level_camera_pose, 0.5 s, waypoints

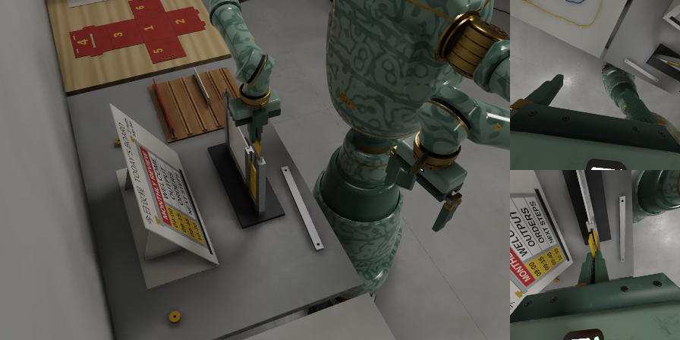R -1 882 842, 0 100 0, 93 0 36, 3. L 283 716 525, 0 100 -1, -55 0 84, 110. Base. Camera 1155, 0 77 64, 100 0 0
R500721461500600500593500536003 L571679381500600499445500584110 B500500500

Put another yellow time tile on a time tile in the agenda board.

R500730460500600500593500536000
